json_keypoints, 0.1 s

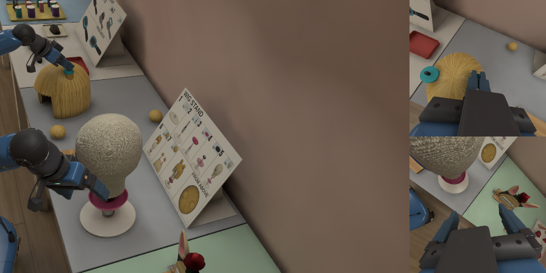R 551 -392 1050, 47 23 -85, 84 -42 35, 94. L 466 372 971, 61 36 -71, 51 -86 0, 7. Base. Camera 582 -1152 1826, 24 76 -60, 97 -19 15
{"right": {"points": [493.9, -419.9, 1151.5, 503.0, -367.5, 1029.8, 598.1, -415.8, 1069.3]}, "left": {"points": [392.8, 329.3, 1055.7, 473.0, 360.5, 971.0, 459.3, 383.9, 970.9]}, "base": [0.0, 0.0, 0.000]}

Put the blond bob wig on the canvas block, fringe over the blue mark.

{"right": {"points": [494.0, -419.9, 1151.5, 503.1, -367.5, 1029.8, 598.2, -415.8, 1069.3]}, "left": {"points": [393.0, 329.2, 1060.4, 471.4, 363.5, 975.7, 461.3, 380.8, 975.7]}, "base": [-0.2, -0.1, 0.000]}
